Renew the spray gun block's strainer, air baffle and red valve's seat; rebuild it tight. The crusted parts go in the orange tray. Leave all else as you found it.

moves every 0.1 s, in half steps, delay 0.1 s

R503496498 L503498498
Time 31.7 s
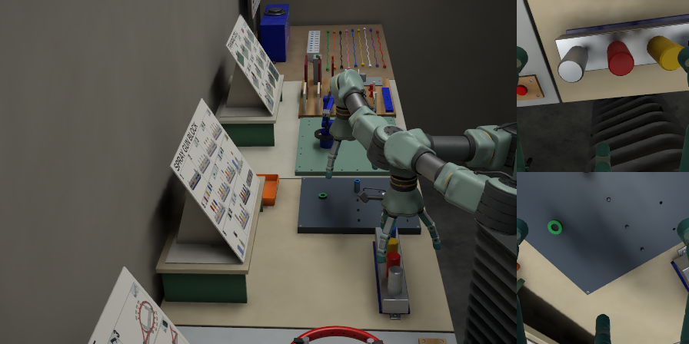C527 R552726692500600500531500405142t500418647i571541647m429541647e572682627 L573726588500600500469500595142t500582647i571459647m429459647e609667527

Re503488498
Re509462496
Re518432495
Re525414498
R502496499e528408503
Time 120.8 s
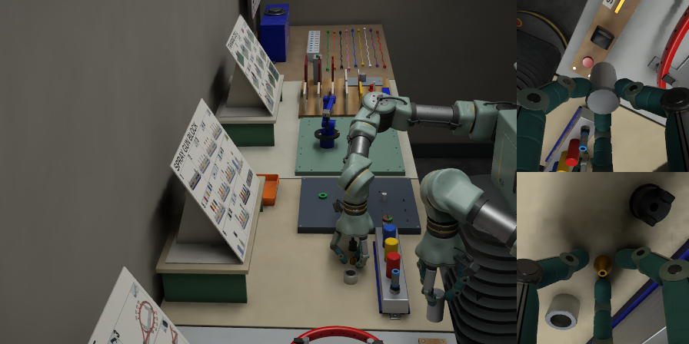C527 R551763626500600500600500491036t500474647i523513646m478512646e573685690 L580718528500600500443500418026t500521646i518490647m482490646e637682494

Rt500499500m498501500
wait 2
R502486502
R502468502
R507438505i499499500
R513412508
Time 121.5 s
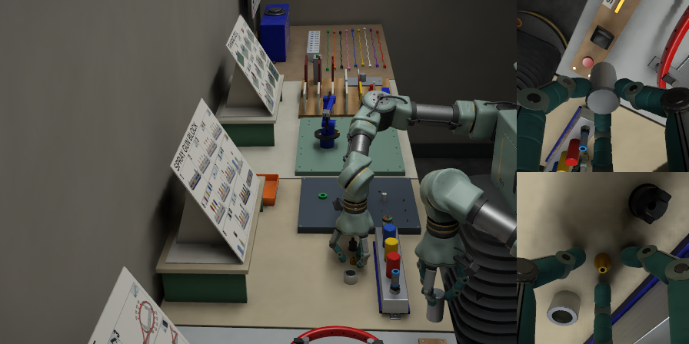C527 R551759626500600500600500491039t500473647i524514646m477513646e574683690 L580718528500600500443500418026t500521646i518490647m482490646e637682494

R527392519
R542384529
R560386540
R573394551
R584412557
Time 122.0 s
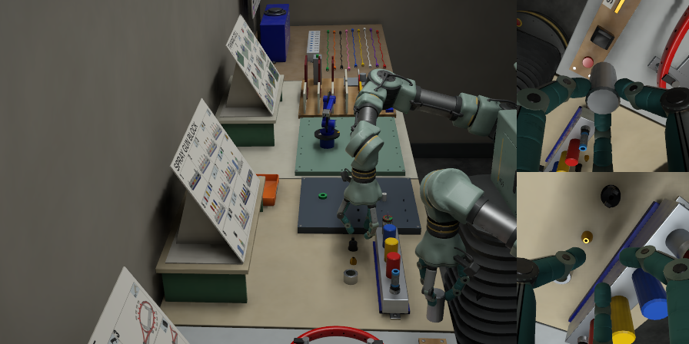C527 R559738631499600500600501491038t500473647i523513646m477513646e578668699 L580718528500600500443500418026t500521646i518490647m482490646e637682494

R587434559
R580462554
R564490544
R546518530
R527540519e496520513
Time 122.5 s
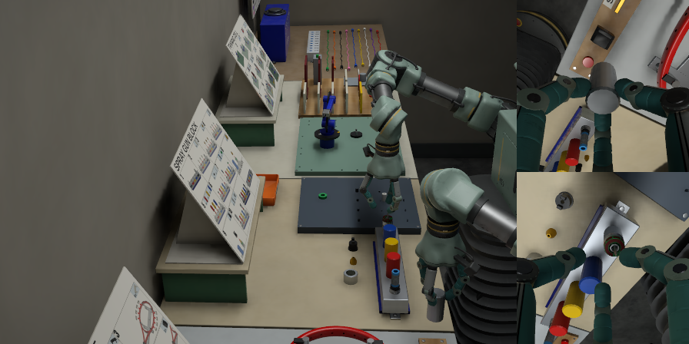C527 R573730641499600500600501491038t500473647i523513646m477513646e583662710 L580718528500600500443500418026t500521646i518490647m482490646e637682494

R513554508
R505556505
R504546501
hold
R502510502
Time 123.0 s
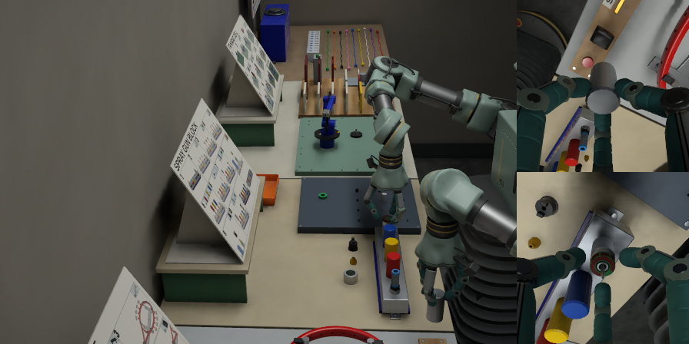C527 R575740642500600500600500491038t500473647i523513646m477513646e581667711 L580718528500600500443500418026t500521646i518490647m482490646e637682494

hold
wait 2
R502498502t500505500i496498500m504498500
hold
Rt500505500i496498500m504498500
Rt500505500i496498500m504498500 Lt501485493i478511488
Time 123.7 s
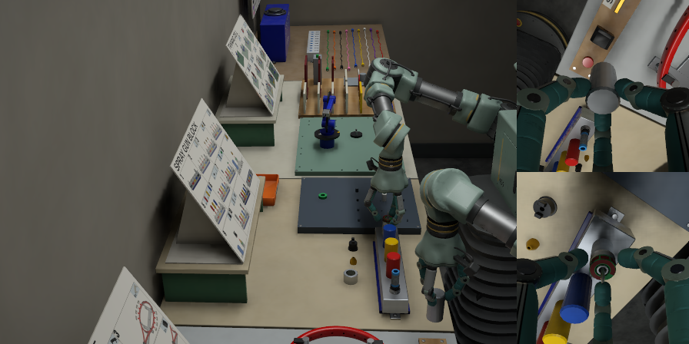C527 R575741642500600500600500491031t500477647i520512646m480512646e581668711 L580718528500600500443500418026t500521646i518490647m482490646e637682494

Rt500505500i496498500m504498500
Rt500505500i496498500m504498500
Rt500501500i496498500m504498500
Rt500502499i499499499m501499499
Rt500505497i495497497m505497497
Rt500508497i492495496m508495496
R502490502
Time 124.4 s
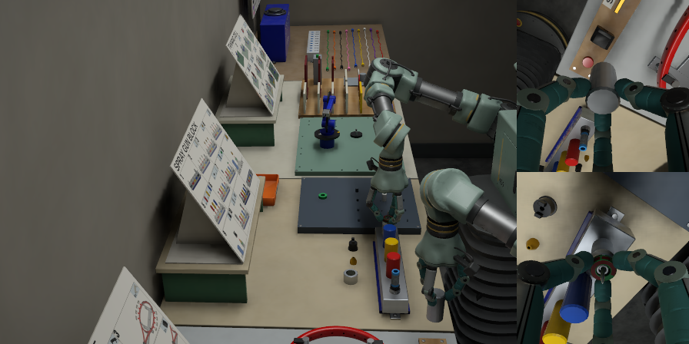C527 R575741642500600500600500491021t500482646i516509646m484509646e581668711 L580718528500600500443500418026t500521646i518490647m482490646e637682494

R502476502
R502462502t500507497 Lt501485492m519512489
R503456504 Lt501485492
R499454506 Lt501485493i478511487
R490456515
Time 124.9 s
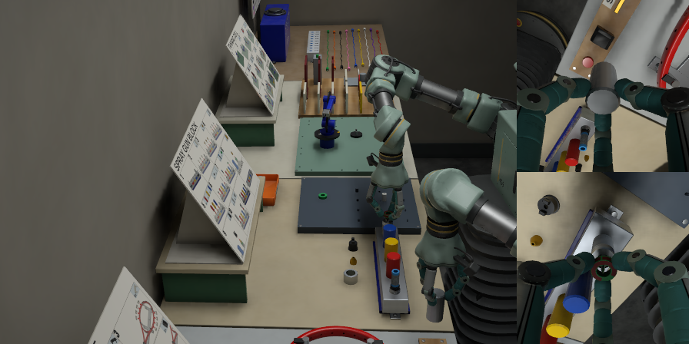C527 R575736642500600500600500491020t500482647i516509646m484509646e582664711 L580718528500600500443500418026t500521646i518489647m482490646e637682494

R470462532500500502500
R443472558501500504500
R416486584501500508500
R395500603501500510500
R384510612504500514500
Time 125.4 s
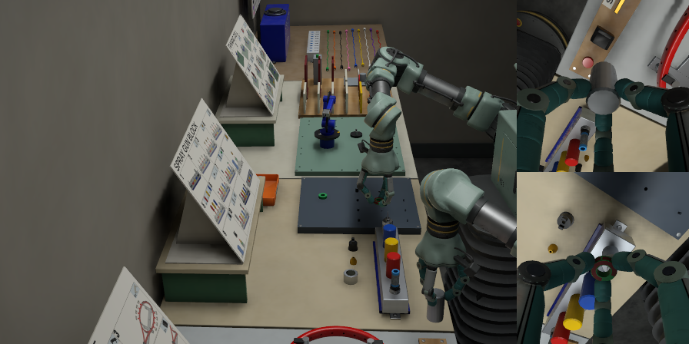C527 R565730651497600500600503491020t500482647i516509646m484509646e586662720 L580718528500600500443500418026t500521646i518489646m482491646e637682494

R380518617504500516500 Lt501485493i479511488m520510489
R382522617504500518500
R382526617504500518500
R384530614504500518500
R384532614504500518500
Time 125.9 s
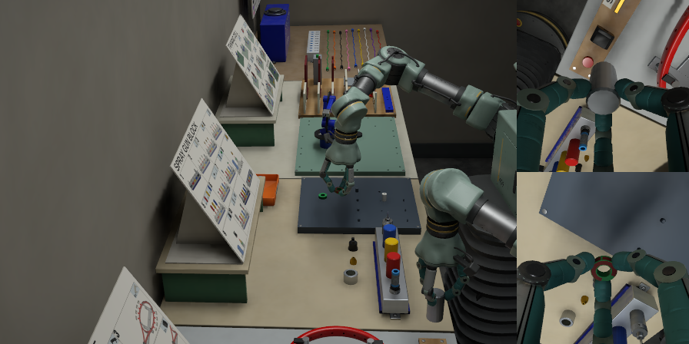C527 R540734674487599502599513492020t500482647i516509646m484509646e589667730 L580718528500600500443500418026t500521646i518489646m482490646e637683494

R384534614502500518500
R384536614502500518500
R382538615502500518500
R382540615504500518500
R384540612504500518500
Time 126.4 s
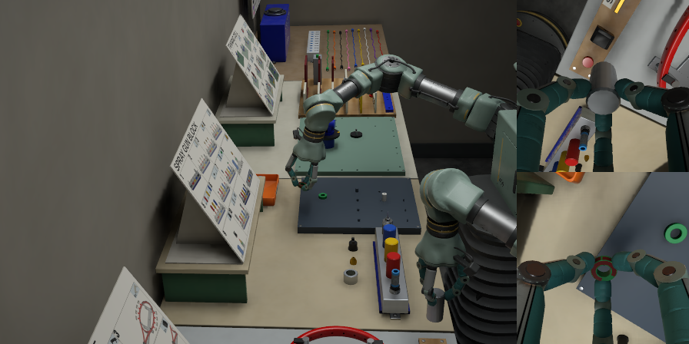C527 R515742697477597504597524492020t500482647i516509646m484509646e588676733 L580718528500600500443500418026t500521646i518489646m482490646e637683494

R387540610504500516500
R396538601502500514500
R411534587502500512500
R432526564
R453518545
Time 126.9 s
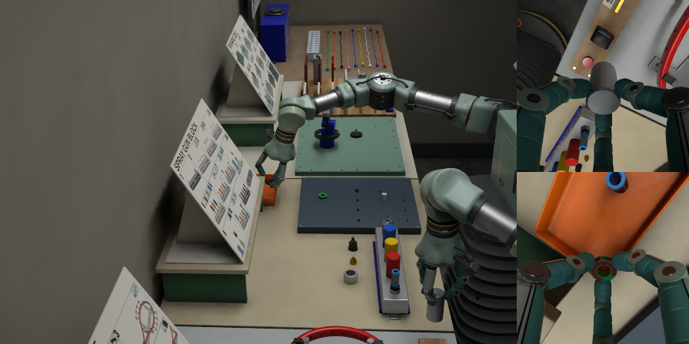C527 R494750718468595506594532493020t500482647i516509646m484509646e581688726 L580718528500600500443500418026t500521646i518489646m482490646e637683494

R473510526501500504500 Lt501485493i480512488m521510489
R487504512
hold
R502498502500502502500
hold
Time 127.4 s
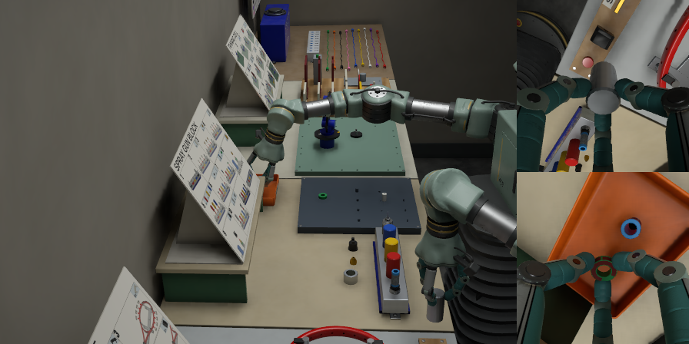C527 R488752722467594506594534493020t500482647i516509646m484509646e579692721 L580718528500600500443500418026t500521646i518490646m482490646e637683494

hold
Rm508496496
hold
hold
R506496501
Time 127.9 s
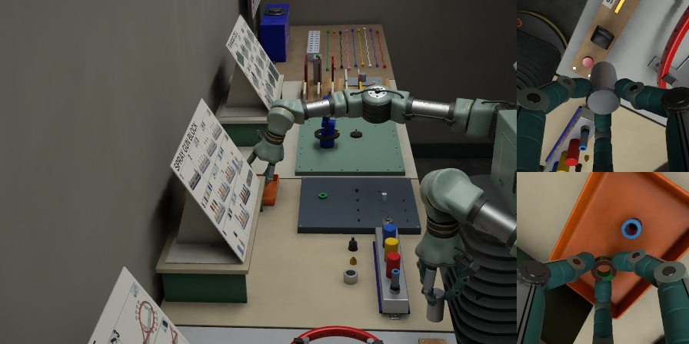C527 R488752722466594506594534492020t500482647i516509646m484509646e579692721 L580718528500600500443500418026t500521646i518490646m482490646e637683494

R508496499
hold
hold
R506498501
hold
